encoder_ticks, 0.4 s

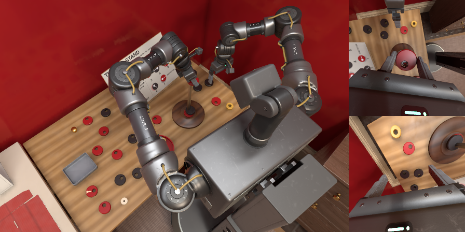R joints 99 44 -113 104 -72 2 150, 505 -329 187, 0 0 -100, 0 100 0, 110. L joints 103 -4 -97 82 -60 21 -103, 487 -136 316, -11 -39 -91, -96 28 0, 54. Torso joints 744. Base. Camera -70 351 1210, 42 -29 -86, -57 -82 -1
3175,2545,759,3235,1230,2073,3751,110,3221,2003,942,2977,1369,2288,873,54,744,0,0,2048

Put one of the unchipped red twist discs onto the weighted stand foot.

3175,2544,759,3233,1230,2074,3750,110,3219,1999,931,2965,1374,2305,835,44,744,0,0,2048
